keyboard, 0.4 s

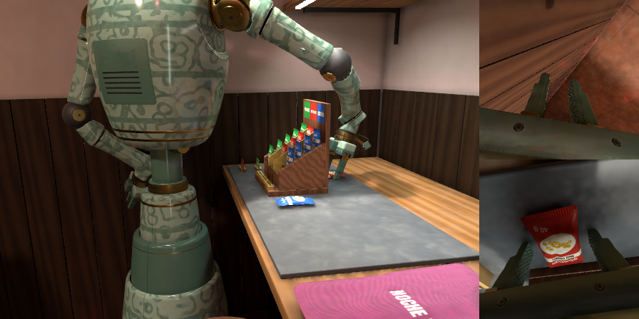R 314 350 1292, -34 94 -8, 25 1 -97, 74. L -437 484 1415, -46 80 39, 31 55 -77, 26. Base. Camera 1179, 0 22 98, 100 2 0

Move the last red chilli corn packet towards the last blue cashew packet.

R> x23
